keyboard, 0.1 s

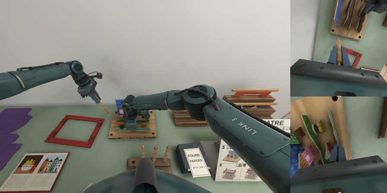R -71 570 365, 0 100 0, 3 0 -100, 2. L -273 437 468, 26 97 1, 3 0 -100, 13. Base. Head 0 41. Camera 626, 0 66 75, 100 0 0

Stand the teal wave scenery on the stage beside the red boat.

R> f1 s1 x2 L> x13
